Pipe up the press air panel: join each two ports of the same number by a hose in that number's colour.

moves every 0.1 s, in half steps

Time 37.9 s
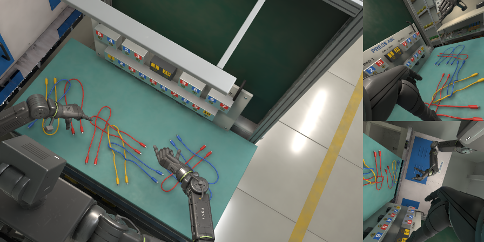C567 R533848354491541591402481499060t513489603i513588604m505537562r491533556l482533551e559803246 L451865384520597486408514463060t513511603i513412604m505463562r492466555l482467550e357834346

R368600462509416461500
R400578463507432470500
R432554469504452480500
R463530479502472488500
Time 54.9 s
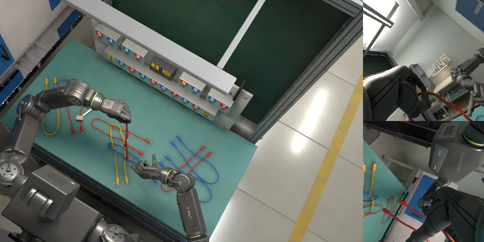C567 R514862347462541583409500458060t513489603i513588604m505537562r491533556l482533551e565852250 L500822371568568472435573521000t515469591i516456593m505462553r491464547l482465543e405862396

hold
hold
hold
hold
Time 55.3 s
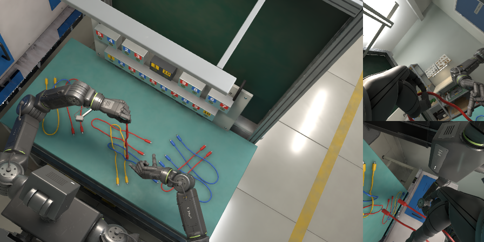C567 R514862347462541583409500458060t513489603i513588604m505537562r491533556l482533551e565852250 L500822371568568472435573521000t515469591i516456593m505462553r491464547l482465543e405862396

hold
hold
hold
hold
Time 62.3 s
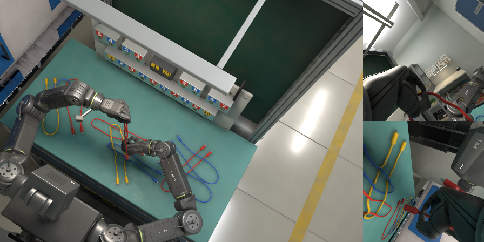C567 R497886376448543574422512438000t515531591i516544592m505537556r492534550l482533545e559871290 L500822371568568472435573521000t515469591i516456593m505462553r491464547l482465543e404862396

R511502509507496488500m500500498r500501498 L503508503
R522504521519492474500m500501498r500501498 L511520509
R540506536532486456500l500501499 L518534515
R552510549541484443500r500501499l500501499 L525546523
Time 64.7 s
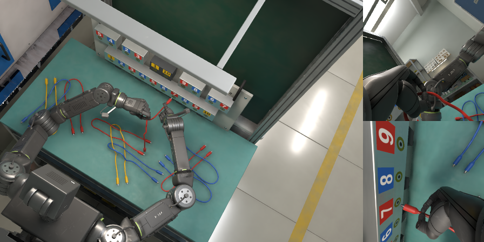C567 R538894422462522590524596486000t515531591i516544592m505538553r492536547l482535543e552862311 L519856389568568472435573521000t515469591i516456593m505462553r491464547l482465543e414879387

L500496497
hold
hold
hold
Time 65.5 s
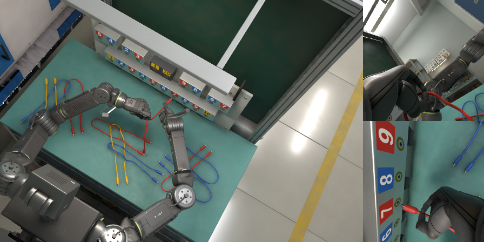C567 R538894422462522590524596486000t515531591i516544592m505538553r492536547l482535543e552862311 L519856389568568472435573521000t515469591i516456593m505462553r491464547l482465543e414879388

R500500497
R503502497
R504500498
R505498504
R505498507
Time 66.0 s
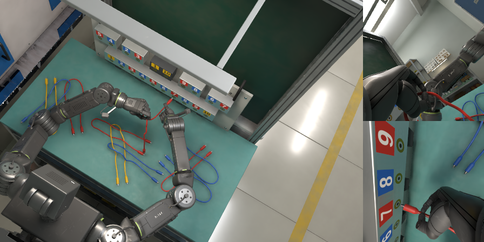C567 R539895422462522590524596486000t515531591i516544592m505538553r492536547l482535543e552862311 L519856389568568472435573521000t515469591i516456593m505462553r491464547l482465543e414879388

R505498507
R505498507
R503496505
R504494501
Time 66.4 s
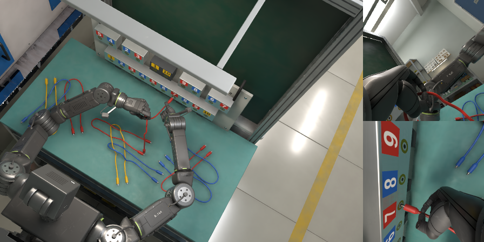C567 R540895424462522590524596487000t515531591i516544592m505538553r492536547l482535543e551862313 L519856389568568472435573521000t515469591i516456593m505462553r491464547l482465543e414879388

R507492498
R510490495
R510490498
R510492506
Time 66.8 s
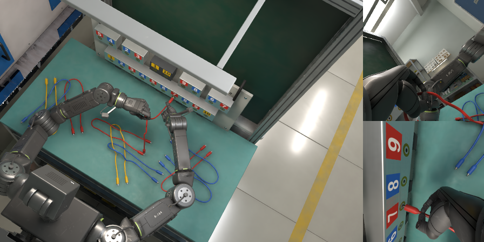C567 R541893423462522590524596487000t515531591i516544592m505538553r492536547l482535543e551862312 L519856389568568472435573521000t515469591i516456593m505462553r491464547l482465543e414879387

R511496515
R510498522
R512500526
R510502522
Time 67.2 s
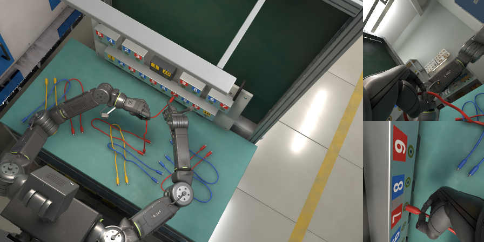C567 R542893425462522590524596487000t515531590i516544592m505538553r492536547l482535543e550861314 L518856388568568472436573522000t515469591i516456593m505462553r491464547l482465543e414879387

R509504521
R508502512t503522486i505479483 L500502503
R509498511
R508496512
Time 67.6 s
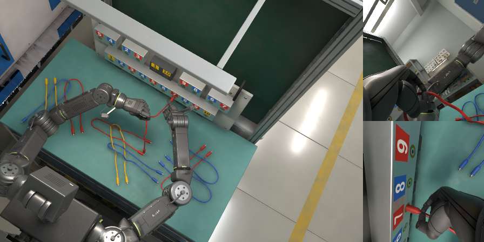C567 R542893426462522590524596487000t515531590i516544591m505538553r492536547l482535543e549861315 L518856388568568472435573522000t515469591i516456593m505462553r491464547l482465543e414879387

R505496512
R503498505
R500498497
R500500497
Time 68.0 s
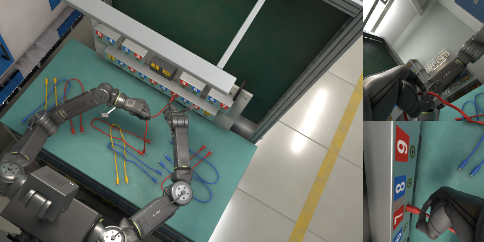C567 R542893426462522590524596486000t515531590i516544591m505538553r492536547l482535543e549861315 L519856389568568472435573521000t515469591i516456593m505462553r491464547l482465543e414879387

hold
hold
R500498500
hold
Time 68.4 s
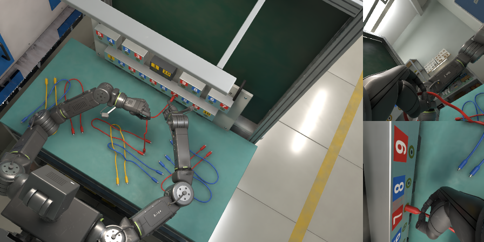C567 R542893425462522590524596487000t515531590i516544592m505538553r492536547l482535543e550861314 L519856389568568472435573521000t515469591i516456593m505462553r491464547l482465543e414879388

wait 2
Rt502515491i503486489m500499502r500499501l500500501
Rt500502498i500501497m500500505r500499503l501498503
Rt499491501i498512500m500499508r500497506l500499504
Rt499489502i498514500m500500507r500499507l500499503
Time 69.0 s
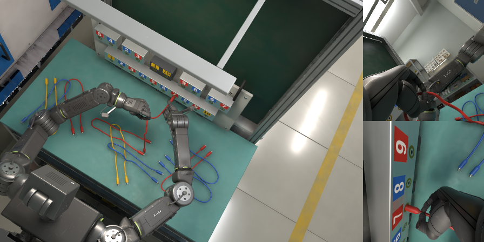C567 R542893425462522590524596487000t514530589i516547590m505537558r492535550l482533546e550861314 L519856389568568472435573521000t515469591i516456593m505462553r491464547l482465543e414879387

Rt500488502i498513501r500499505
Rt500495500i499505500r500500503l501499503
Rt500499499m500500501r500500502l500500501
Rt500501499i500499500l500500501
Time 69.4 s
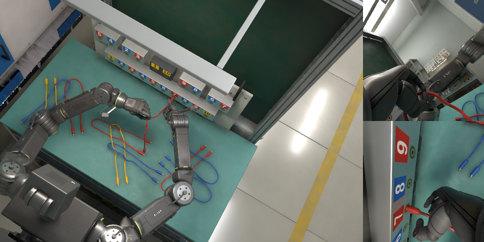C567 R542893426462522590524596487016t514520591i514559591m505537562r492533555l482533549e550861314 L519856389568568472435573521000t515469591i516456593m505462553r491464547l482465543e414879388

Ri500499500l500500501
Rr499500501
hold
R498498496
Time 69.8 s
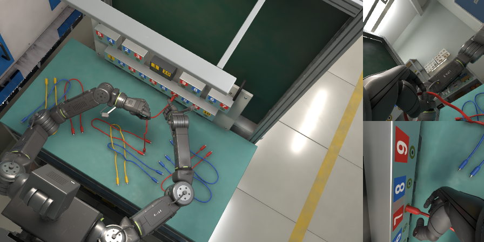C567 R542893426462522590524596486014t514521590i514558591m505537562r491533556l482533549e550861314 L519856389568568472435573521000t515469591i516456593m505462553r491464547l482465543e414879388

R505494478r500501501 L498498496
R512490455 L495496493
R510488420r500501500 L495496490
R498490394r500500499 L493494489
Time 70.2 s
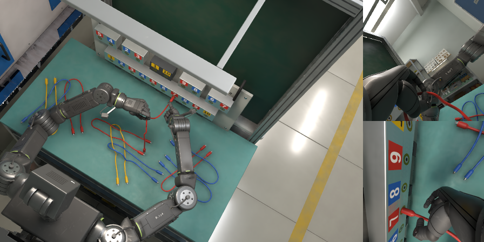C567 R544892420462522590524596486014t514521590i514558591m505537562r491534557l482533550e554861308 L518856388568568472435573521000t515469591i516456593m505462553r491464547l482465543e413879388

R480494371 L493494489
R465496361 L493494489e493494505
R449498355e541490377 L492496491
R438500353498500506500e530486384 L492496491
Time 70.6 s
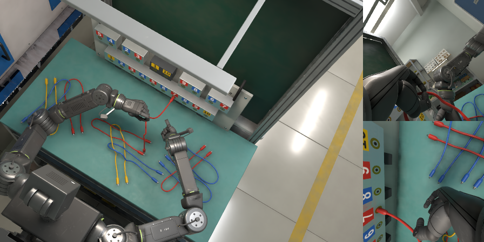C567 R540891397463522590524596487014t514521590i514558591m505537562r491534556l482533550e563861287 L518855387568568472435573521000t515469591i516456593m505462553r491464547l482465543e412879388

R430502360490510521500e521486395 L492496491
R429506370481520541500 L492496491
R437506392474530559500 L492496491
R447508414469536568500 L492494491
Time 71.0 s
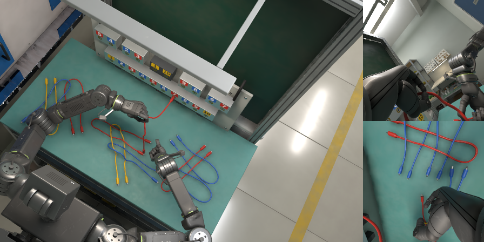C567 R529892375468523592504597477014t514521590i514558591m505537562r491534556l482533550e566859270 L517855385568568472435573521000t515469591i516456593m505462553r491464547l482465543e411879388

R459508434468538572500 L492494491
R465508445467538574500 L492494491
R469508453465540575500 L493496489
R474506457465540575500 L492496488
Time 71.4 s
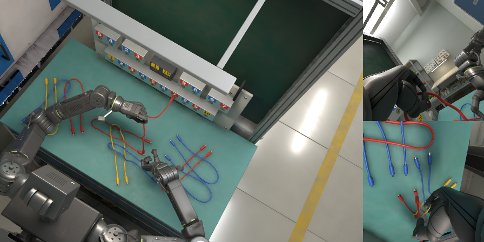C567 R523894364479529593457583465014t514521590i514558591m505537562r491534556l482533550e565858263 L516854384568568472435573521000t515469591i516456593m505462553r491464547l482465543e410879388

R474506460467540574500 L492496488
R475506461468540572500 L492494491
R475508461468540572500 L492494491
R477506462468538569500 L492494494
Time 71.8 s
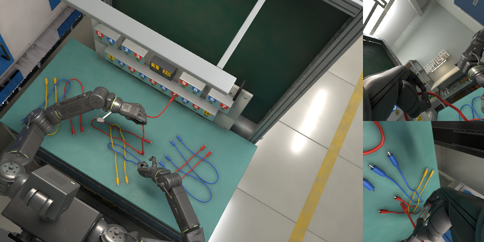C567 R519896357487540591419548467014t514521590i514558591m505537562r491534556l482533550e565858256 L515853382568568472435573521000t515469591i516456593m505462553r491464547l482465543e409879389

R480506468474532559500 L492496494
R484502476480524546500 L494496495
R490502487488514527500 L494498495
hold
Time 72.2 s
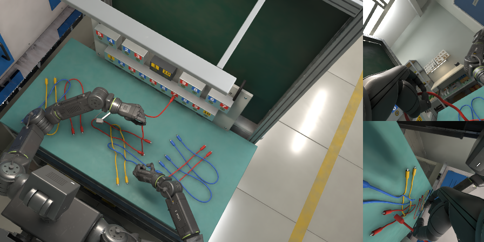C567 R516897353488548587404517477014t514521590i514558591m505537562r491534556l482533550e564858251 L514853381568568472435573521000t515469591i516456593m505462553r491464547l482465543e408879389

hold
hold
L498498499
hold
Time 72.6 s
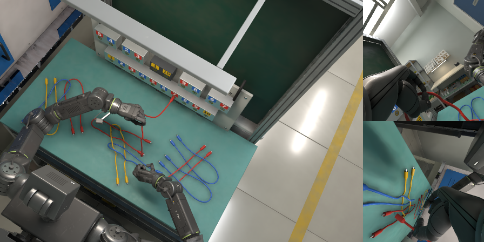C567 R516897353488549587404515478014t514521590i514558591m505537562r491534556l482533550e564858251 L514853381568568472435573521000t515469591i516456593m505462553r491464547l482465543e408879389

R496498499
hold
hold
hold
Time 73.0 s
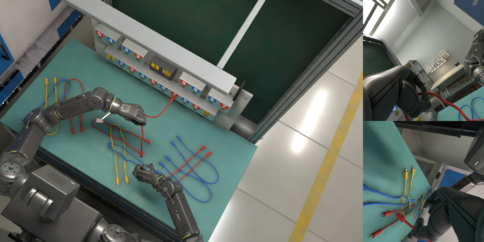C567 R516897353488549587404516478014t514521590i514558591m505537562r491534556l482533550e564858251 L514853381568568472435573521000t515469591i516456593m505462553r491464547l482465543e408879389

hold
hold
hold
hold
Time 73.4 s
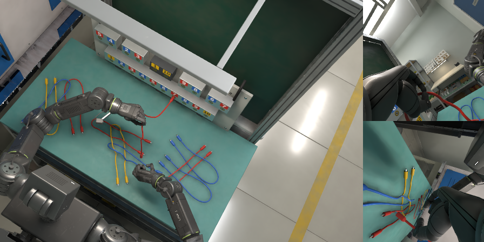C567 R516897353488549587404516478014t514521590i514558591m505537562r491534556l482533550e564858251 L514853381568568472435573521000t515469591i516456593m505462553r491464547l482465543e408879389

hold
R494510513
R493522530502500501500
R490532546
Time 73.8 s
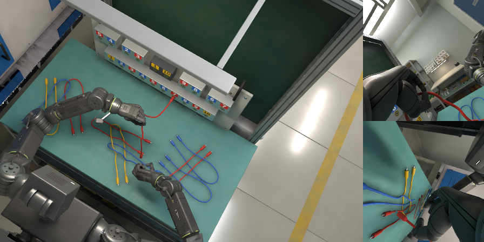C567 R516898354488548587404515478014t514521590i514558591m505537562r491534556l482533550e564860254 L514853381568568472435573521000t515469591i516456593m505462553r491464547l482465543e408879389

R489536553e499536557
R487530552
R487522549
R488514542
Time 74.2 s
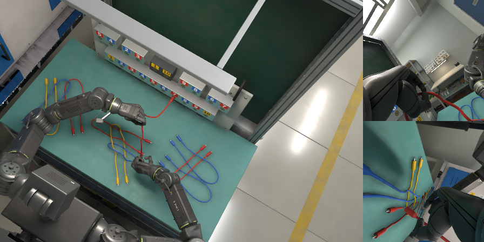C567 R514904364487548587404515477014t514521590i514558591m505537562r491534556l482533550e564865263 L514853381568568472435573521000t515469591i516456593m505462553r491464547l482465543e408879389

R489506538
R492502525
hold
hold
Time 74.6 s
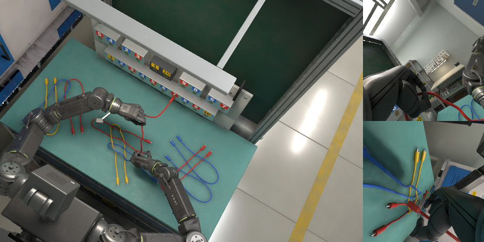C567 R513905369487548587404515477014t514521590i514558591m505537562r491534556l482533550e563868268 L514853381568568472435573521000t515469591i516456593m505462553r491464547l482465543e408879389

hold
Rt500502500i500497500
Rt501505500i501495500
hold
Ri500495500
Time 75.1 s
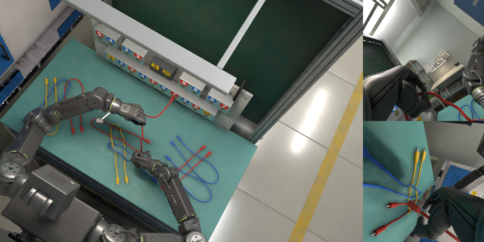C567 R513905369487548587404515478009t515524590i515554591m505537562r491534556l482533550e563868268 L514853381568568472435573521000t515469591i516456593m505462553r491464547l482465543e408879389

Ri500495500
Rt500501500
Rt500502500i501495500
Rt500503500i501495500
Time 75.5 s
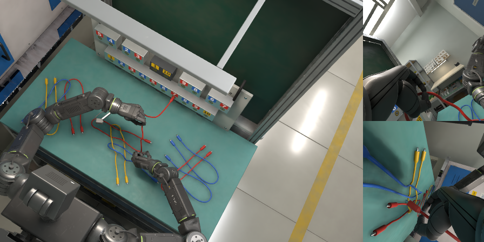C567 R513905369487548587404515478004t515526590i515549592m505537562r491534556l482533550e563868268 L514853381568568472435573521000t515469591i516456593m505462553r491464547l482465543e408879389

Rt500503500i501495500
Rt500504500i501495500
Ri500495499
Rt500504500i500495499
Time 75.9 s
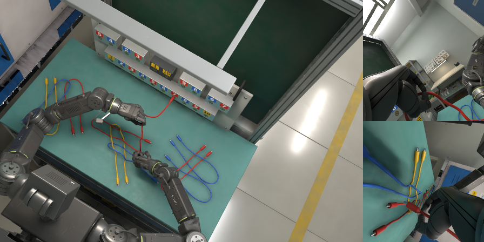C567 R513905369487548587404515478000t514529591i516544592m505537562r491534556l482533550e563868268 L514853381568568472435573521000t515469591i516456593m505462553r491464547l482465543e408879389

Rt500505500i500495498
Rt501505497i501495496
Rt502514492i503487490m500500498r500500497l501500499
Rt503521485i505480483m500500497l501500498
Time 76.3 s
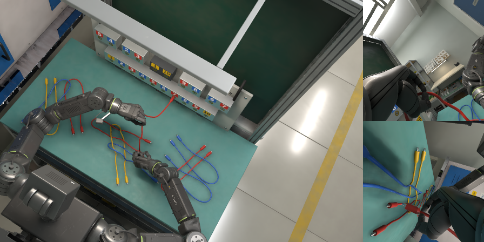C567 R513905369487548587404515478000t514530591i516544592m505537562r491534555l482533549e563868268 L514853381568568472435573521000t515469591i516456593m505462553r491464547l482465543e408879389

Rt503523485i505479482
Rm500500497r500500498l501500498
Rt503522486i505480483r500500498l501500498
Rm500500497r500500498
Rr500500498l500500498
